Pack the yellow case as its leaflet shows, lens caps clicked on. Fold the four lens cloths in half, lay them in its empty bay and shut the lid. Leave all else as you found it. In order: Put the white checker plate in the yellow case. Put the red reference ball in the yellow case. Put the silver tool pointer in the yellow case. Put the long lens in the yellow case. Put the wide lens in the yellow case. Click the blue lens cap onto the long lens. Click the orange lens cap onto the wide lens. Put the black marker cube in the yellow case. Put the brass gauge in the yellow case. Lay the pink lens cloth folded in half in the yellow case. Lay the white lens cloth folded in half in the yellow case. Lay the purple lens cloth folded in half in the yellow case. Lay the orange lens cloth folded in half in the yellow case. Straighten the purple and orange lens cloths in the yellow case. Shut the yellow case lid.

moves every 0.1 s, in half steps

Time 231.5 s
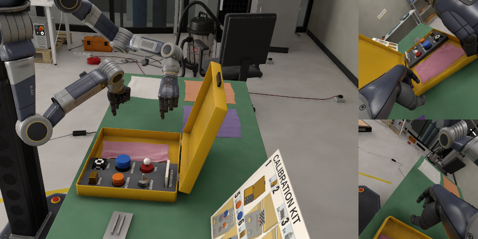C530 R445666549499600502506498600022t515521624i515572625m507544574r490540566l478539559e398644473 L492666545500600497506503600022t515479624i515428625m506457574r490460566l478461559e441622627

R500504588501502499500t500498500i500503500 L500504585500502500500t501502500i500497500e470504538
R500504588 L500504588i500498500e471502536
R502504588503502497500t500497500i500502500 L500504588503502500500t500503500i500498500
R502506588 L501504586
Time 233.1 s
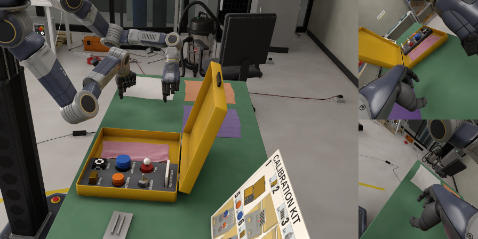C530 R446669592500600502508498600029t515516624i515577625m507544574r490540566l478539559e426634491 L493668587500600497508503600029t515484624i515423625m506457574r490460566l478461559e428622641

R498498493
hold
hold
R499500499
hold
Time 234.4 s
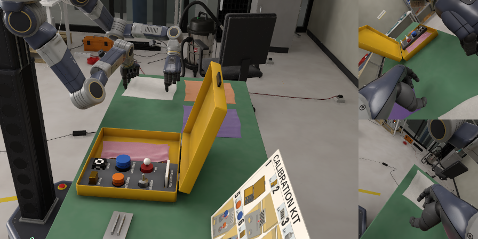C530 R447669620500600503508497600029t515516624i515577625m507544574r490540566l478539559e427635517 L494668616500600498508502600029t515484624i515423625m506457574r490460566l478461559e429622667

B496558500
B497558500
B497556500
B497551500
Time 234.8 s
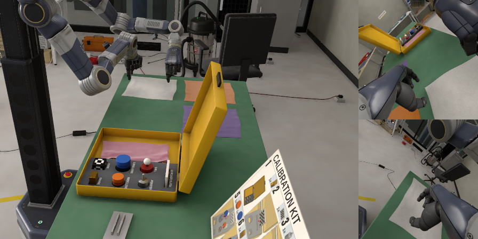C530 R448669643500600502508498600029t515516624i515577625m507544574r490540566l478539559e428635542 L495668639500600497508503600029t515484624i515423625m506457574r490460566l478461559e430622693

B497546500
B498539500
B498530500
B499520501
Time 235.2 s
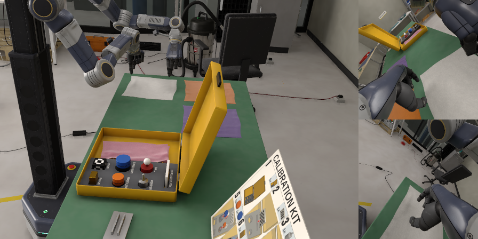C530 R449669662500600502508498600029t515516624i515577625m507544574r490540566l478539559e428635560 L496669657500600497508503600029t515484624i515423625m506457574r490460566l478461559e430622710

B500510500
hold
hold
hold
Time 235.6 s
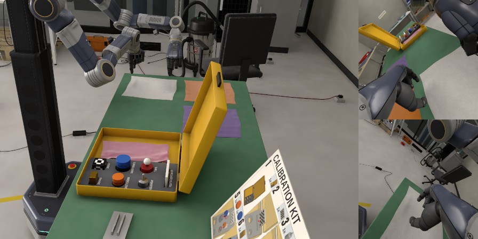C530 R449669662500600503508497600029t515516624i515577625m507544574r490540566l478539559e428635562 L496668657500600498508502600029t515484624i515423625m506457574r490460566l478461559e431622713

hold
hold
hold
hold
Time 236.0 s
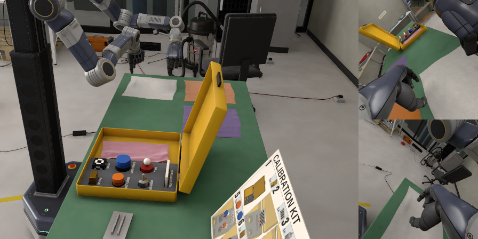C530 R449669663500600502508498600029t515516624i515577625m507544574r490540566l478539559e429635562 L496668659500600497508503600029t515484624i515423625m506457574r490460566l478461559e431622713

hold
R497504497 L499504499
R497510500 L499510501
R499520501 L499520501
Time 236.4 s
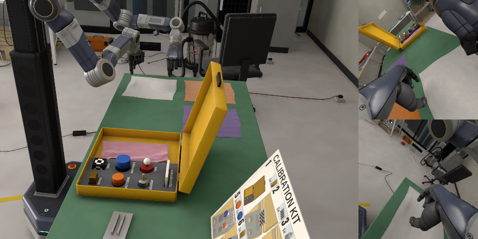C530 R449670663500600502508498600029t515516624i515577625m507544574r490540566l478539559e428635562 L496670659500600497508503600029t515484624i515423625m506457574r490460566l478461559e430623713

R500530503 L499530501
R501538501501502499500 L500538503503502500500
R501542501 L500542503
R500542500 L499544501
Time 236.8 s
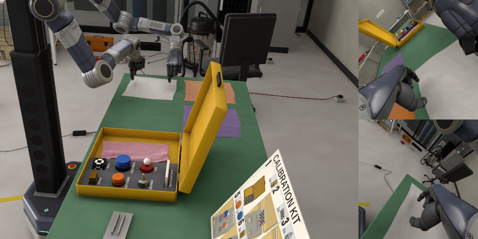C530 R450679664501600503509497600029t515516624i515577625m507544574r490540566l478539559e426636563 L496679660500600498509502600029t515484624i515423625m506457574r490460566l478461559e430624711

R499542501 L499542501
R499540501 L497538500
R499534499 L499534499
R497522497 L499522499
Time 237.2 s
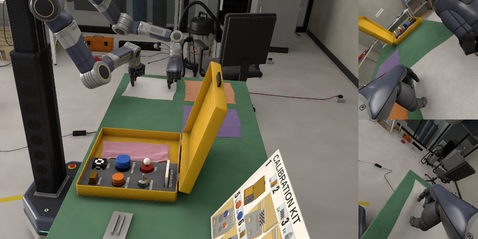C530 R450688664501600503509497600029t515516624i515577625m507544574r490540566l478539559e424638563 L496688660500600499509502600029t515484624i515423625m506457574r490460566l478461559e430627708

R497512497 L499512499
R499506499
hold
hold
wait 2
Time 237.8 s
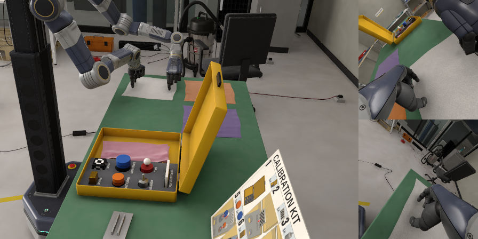C530 R450689664501600503509497600029t515516624i515577625m507544574r490540566l478539559e423638563 L497689660500600499509501600029t515484624i515423625m506457574r490460566l478461559e430627707

R499500499501500501500 L497502497
R499502499 L497506497
R499504499 L499506499e507494501
R497504497 L499504499
